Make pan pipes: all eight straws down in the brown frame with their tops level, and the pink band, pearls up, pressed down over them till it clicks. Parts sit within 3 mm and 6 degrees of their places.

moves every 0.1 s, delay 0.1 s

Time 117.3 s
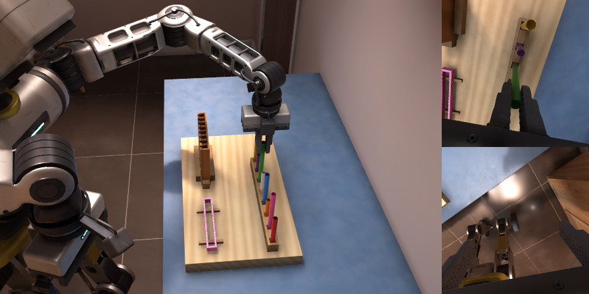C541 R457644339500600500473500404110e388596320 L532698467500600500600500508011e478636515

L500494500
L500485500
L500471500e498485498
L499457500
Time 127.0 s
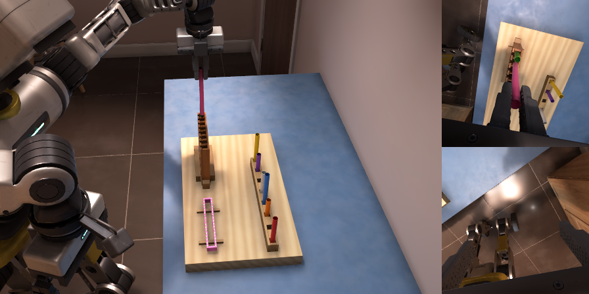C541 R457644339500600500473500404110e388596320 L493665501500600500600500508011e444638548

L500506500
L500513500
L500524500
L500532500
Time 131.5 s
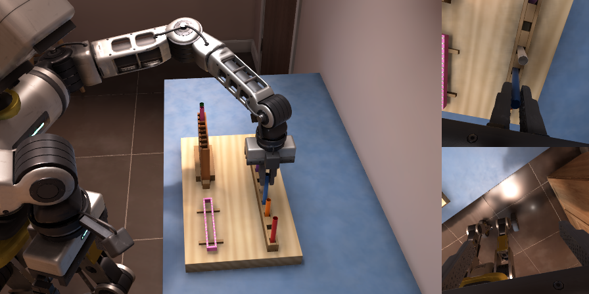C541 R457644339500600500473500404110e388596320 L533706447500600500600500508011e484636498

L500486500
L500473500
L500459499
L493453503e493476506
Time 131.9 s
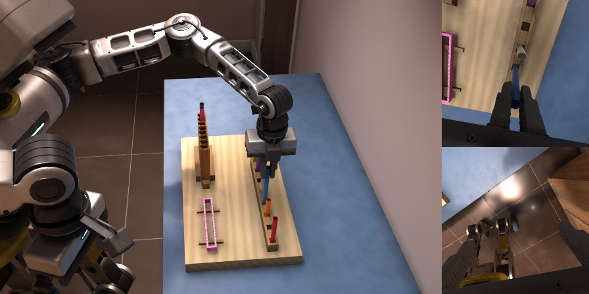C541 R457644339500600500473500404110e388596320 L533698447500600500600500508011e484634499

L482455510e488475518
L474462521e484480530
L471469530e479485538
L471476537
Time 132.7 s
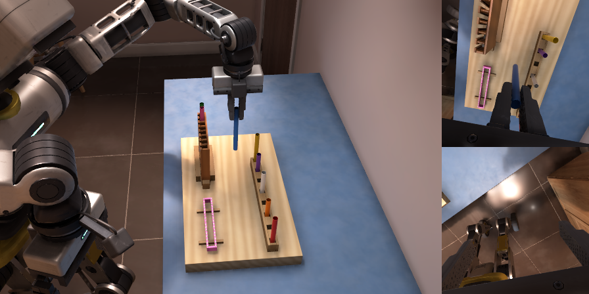C541 R457644339500600500473500404110e388596320 L513672471500600500600500508011e468623524

L472491546
L472494544
L471497539
L474501529
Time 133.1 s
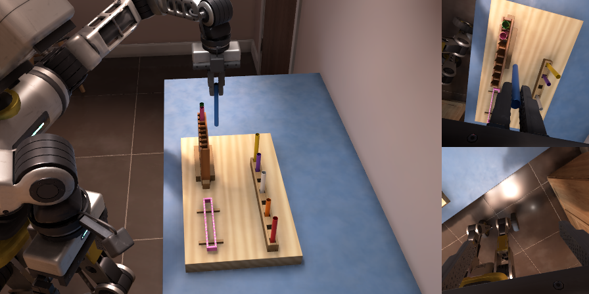C541 R457644339500600500473500404110e388596320 L501668490500600500600500508011e455629540

L479504517
L487504508
L494502503
hold
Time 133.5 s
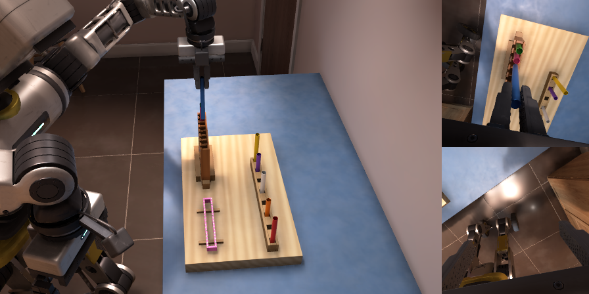C541 R457644339500600500473500404110e388596320 L493669497500600500600500508011e446636547

hold
L500508499
L500517500
L500529501
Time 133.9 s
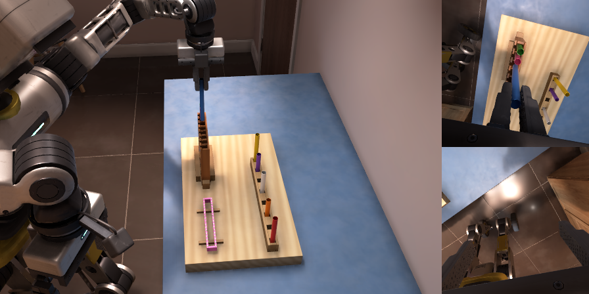C541 R457644339500600500473500404110e388596320 L493671496500600500600500508011e446637547

L500538500
L500543500
L500542500
L500534500
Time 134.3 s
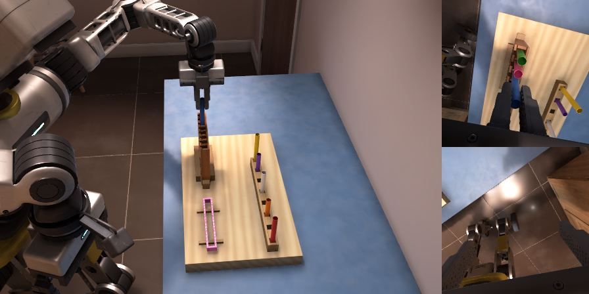C541 R457644339500600500473500404110e388596320 L493688497500600500600500508011e444641548

L500523500
L500511500
hold
hold
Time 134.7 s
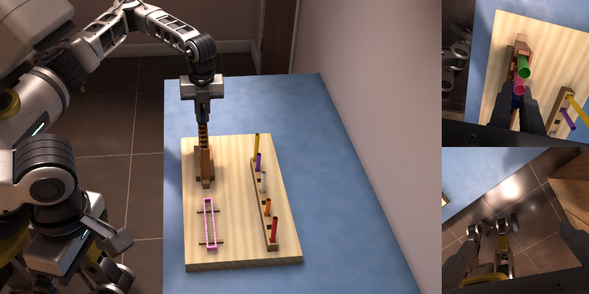C541 R457644339500600500473500404110e388596320 L493696497500600500600500508011e443643549

L500500500500500500525
hold
hold
hold
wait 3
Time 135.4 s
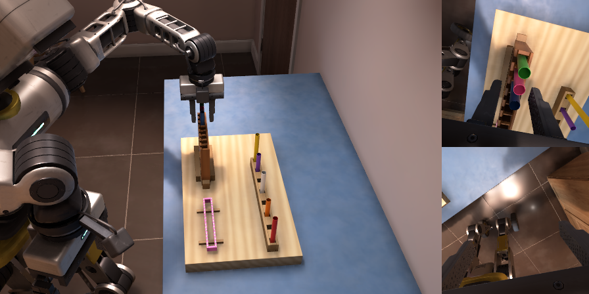C541 R457644339500600500473500404110e388596320 L493696497500600500600500508036e443643549

hold
L500498500
L500490500
L502480499
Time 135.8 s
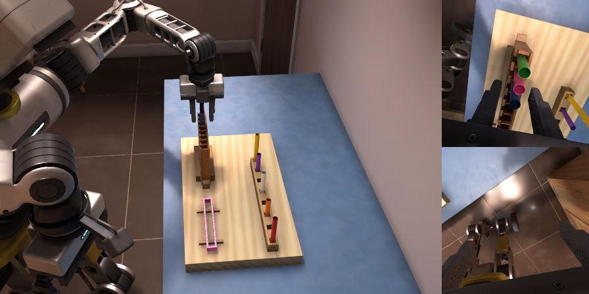C541 R457644339500600500473500404110e388596320 L493694497500600500600500508036e443643549

L509471497e508487495
L518468495e515481491
L533479492e524477484
L546496489
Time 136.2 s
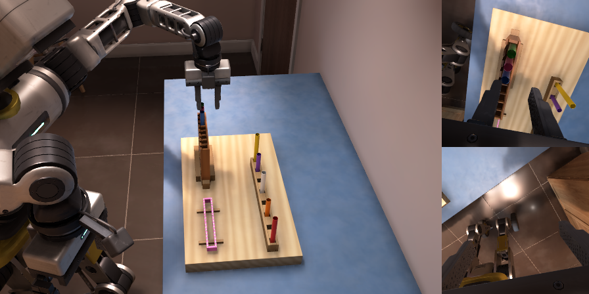C541 R457644339500600500473500404110e388596320 L499683495500600500600500508036e447638547

L551509487
L550517487
L547525489
L541533490
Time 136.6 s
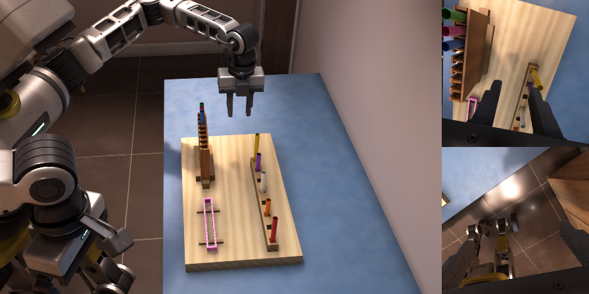C541 R457644339500600500473500404110e388596320 L520687490499600500600501508036e461631535

L528540493
L514543497e512511489
L505535500
L501523500
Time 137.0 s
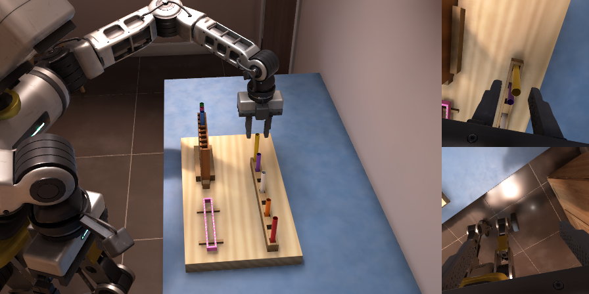C541 R457644339500600500473500404110e388596320 L530704487499600500600501508036e471635526

L500512500
hold
hold
hold
L500500500500500500474
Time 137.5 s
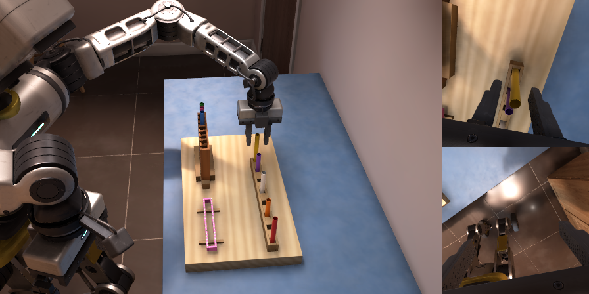C541 R457644339500600500473500404110e388596320 L530708487500600500600500508036e472637525

hold
hold
hold
L500495500
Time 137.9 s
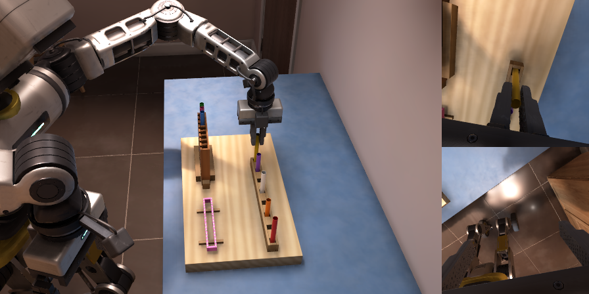C541 R457644339500600500473500404110e388596320 L530708487500600500600500508011e472637525

L500487500
L500474500
L499461500
L494455500
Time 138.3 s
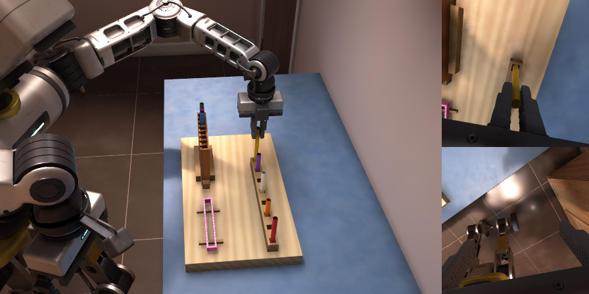C541 R457644339500600500473500404110e388596320 L530700487500600500600500508011e471635526

L493471500
hold
L500500500
hold
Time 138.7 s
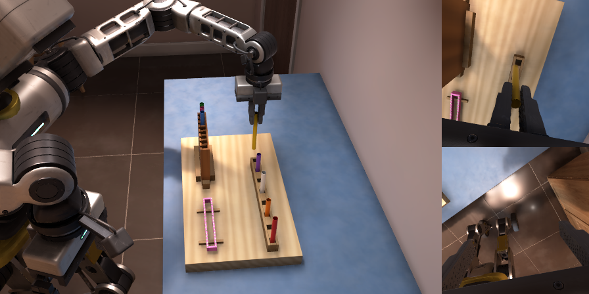C541 R457644339500600500473500404110e388596320 L528690487500600500600500508011e469631527

L500500500
L499499500
L495492500
L489483500
L477473501
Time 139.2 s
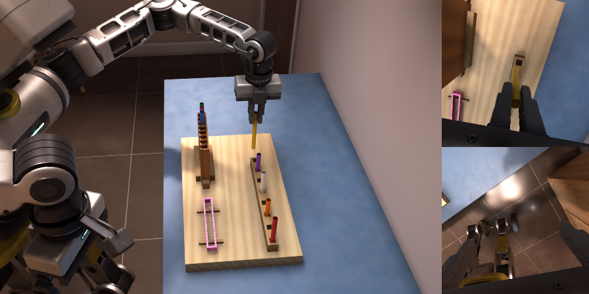C541 R457644339500600500473500404110e388596320 L527689487500600500600500508011e468631528

L465467503
L458466506
L454470508
L453479509
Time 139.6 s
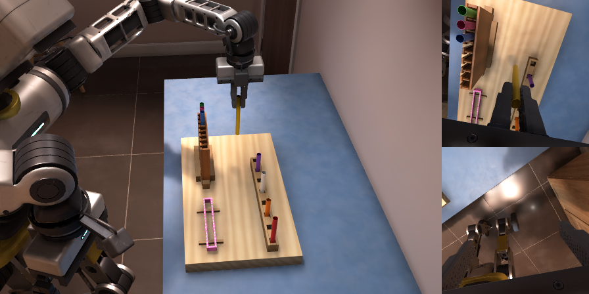C541 R457644339500600500473500404110e388596320 L514676488500600500600500508011e460629536

L455488507
L465497504
L477503501
L489503500
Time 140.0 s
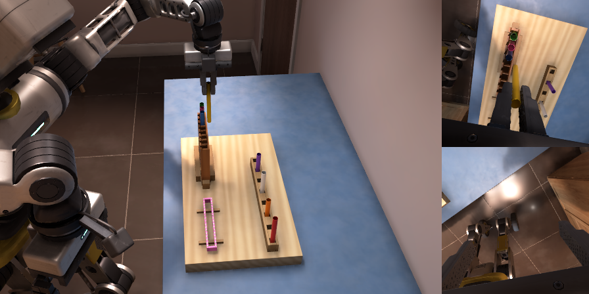C541 R457644339500600500473500404110e388596320 L496670491501600500600499508011e450633544

hold
hold
hold
L500508500
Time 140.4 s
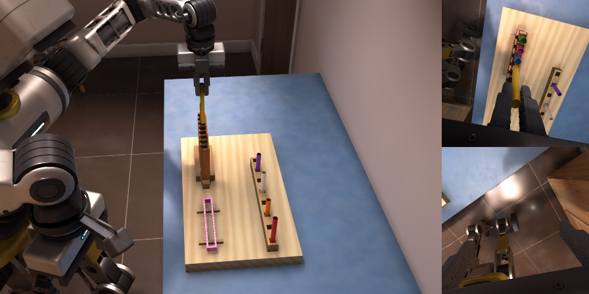C541 R457644339500600500473500404110e388596320 L493671491500600500600500508011e449635545

L500516500
L500527500
L500536500e495507504
L500541500
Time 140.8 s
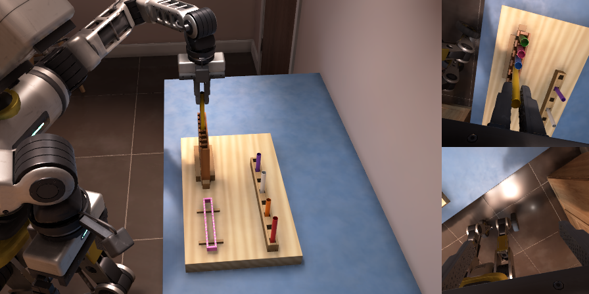C541 R457644339500600500473500404110e388596320 L493682491500600500600500508011e448637546

L500539500
L500531500
L500521500
L500511500
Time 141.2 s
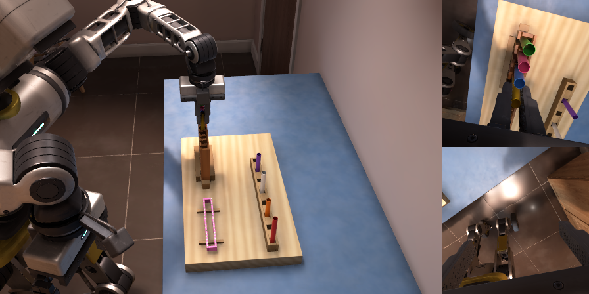C541 R457644339500600500473500404110e388596320 L493694491499600500600500508011e447640547

hold
hold
hold
L500500500500500500525
hold
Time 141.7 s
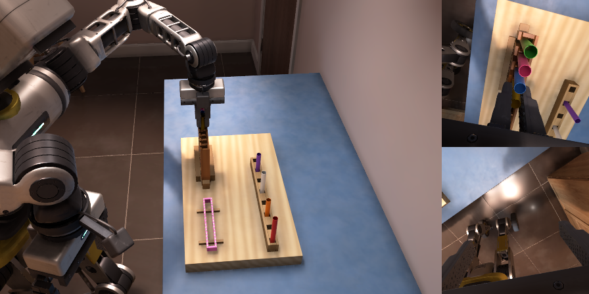C541 R457644339500600500473500404110e388596320 L493696491500600500600500508011e447640547

hold
hold
L500496500
L500487500
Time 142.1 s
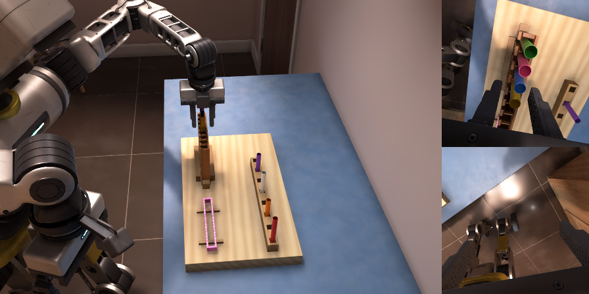C541 R457644339500600500473500404110e388596320 L493696491500600500600500508036e447640547

L502477497
L506469490
L512470480
L519482466e530474476
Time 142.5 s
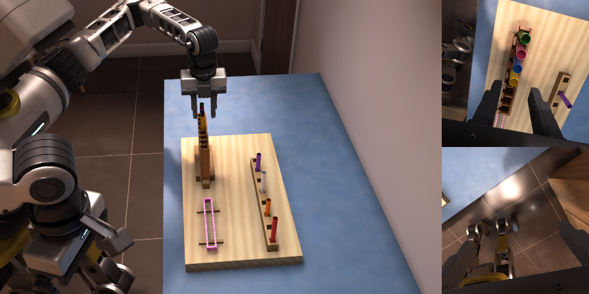C541 R457644339500600500473500404110e388596320 L495685489500600500600500508036e449638545

L525494457e536473467
L527500454
L527503453
L527505453
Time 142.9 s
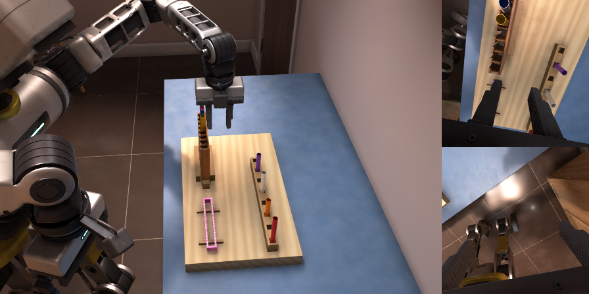C541 R457644339500600500473500404110e388596320 L505683470499600501600501508036e463627532

L527506454
L527507454
L527509454
L527511454e520502451
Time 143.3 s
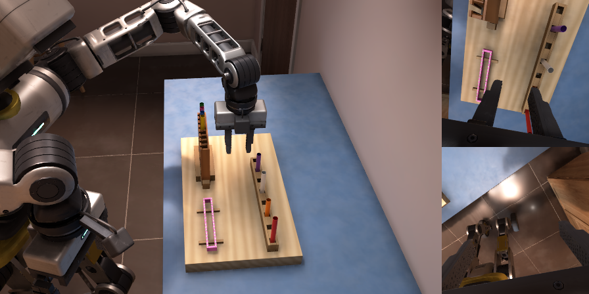C541 R457644339500600500473500404110e388596320 L517685450499600500600501508036e476625513

L527513455
L527515456
L526519457
L524524460
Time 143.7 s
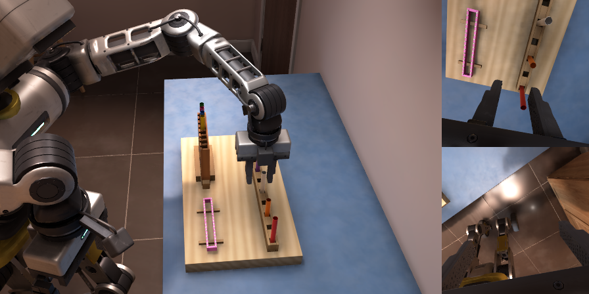C541 R457644339500600500473500404110e388596320 L528691430499600500600501508036e484627490

L521530466
L514538478
L508539489
L504531497
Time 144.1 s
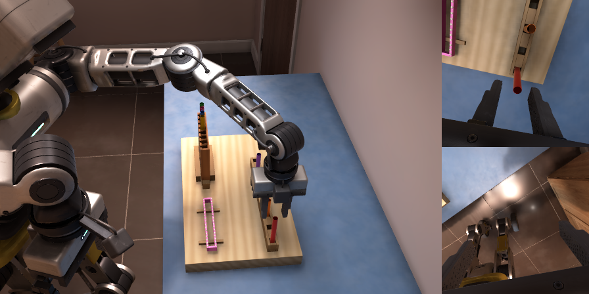C541 R457644339500600500473500404110e388596320 L535705418499600500600501508036e486638470

L502519500
L500509501
hold
hold
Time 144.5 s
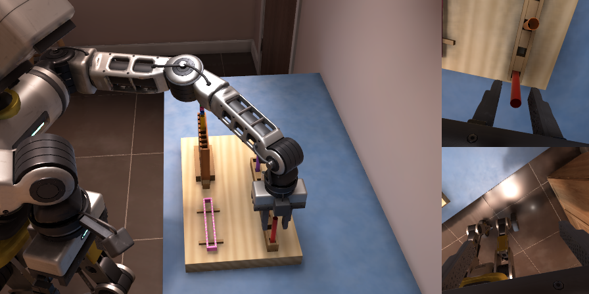C541 R457644339500600500473500404110e388596320 L536712417500600500600500508036e486643468

hold
L500500500500500500475
hold
hold
